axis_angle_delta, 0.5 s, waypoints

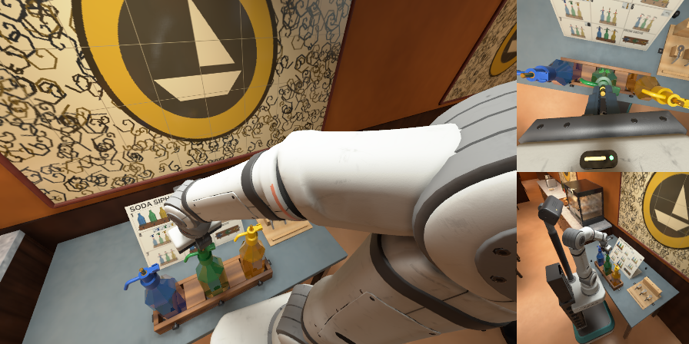R 314 205 1090, 24 10 -96, 40 -92 0, 9. Base. Camera 5 126 1578, 73 -21 -65, -28 -96 0

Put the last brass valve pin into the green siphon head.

position: 0.0 0.0 -1.3; gripper: 0.6
base: 0.0 0.0 0.0
